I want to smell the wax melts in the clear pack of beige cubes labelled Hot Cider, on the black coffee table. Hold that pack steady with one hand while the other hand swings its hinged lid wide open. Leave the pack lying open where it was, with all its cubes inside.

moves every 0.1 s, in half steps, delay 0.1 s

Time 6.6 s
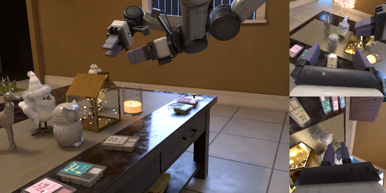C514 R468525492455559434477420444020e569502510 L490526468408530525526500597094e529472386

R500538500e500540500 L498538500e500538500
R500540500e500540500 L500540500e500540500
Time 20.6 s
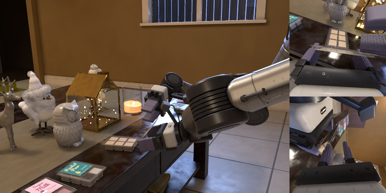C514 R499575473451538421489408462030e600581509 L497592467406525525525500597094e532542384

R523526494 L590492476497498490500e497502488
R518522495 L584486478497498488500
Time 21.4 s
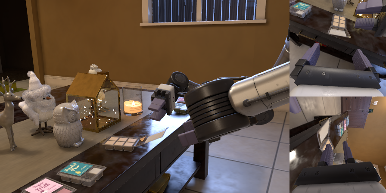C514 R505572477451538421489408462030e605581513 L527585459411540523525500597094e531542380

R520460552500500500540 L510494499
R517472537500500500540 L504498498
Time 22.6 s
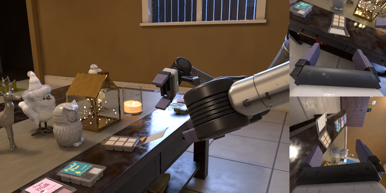C514 R509562489451538422489408462094e607576521 L529584459412541523525500597094e531542380

hold
hold
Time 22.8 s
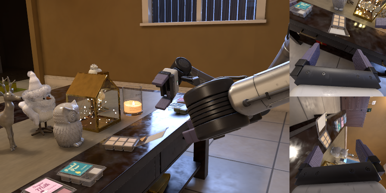C514 R509562489451538422489408462094e607576521 L529584459412541523525500597094e531542380

hold
hold
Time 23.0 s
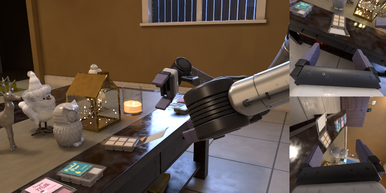C514 R509562489451538422489408462094e607576521 L529584459412541523525500597094e531542380

done
